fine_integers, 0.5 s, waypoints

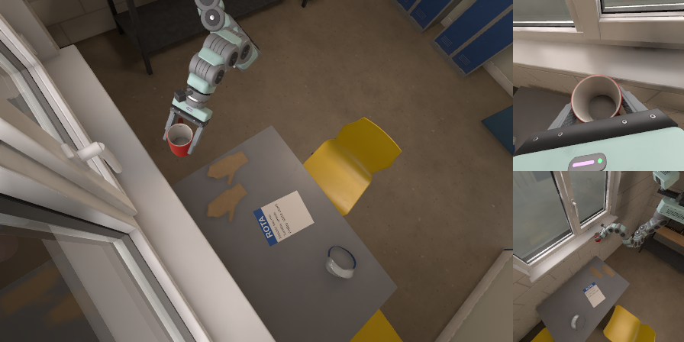R 558 458 1357, 61 28 -74, 42 -91 0, 79. Base. Camera 695 795 2171, -33 -14 -93, -78 59 19
55810,45756,135674,-27331,-6037,-10470,7864,0,0,0

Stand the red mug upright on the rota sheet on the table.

55782,45825,135764,-27314,-6026,-10476,6867,-6946,14646,25
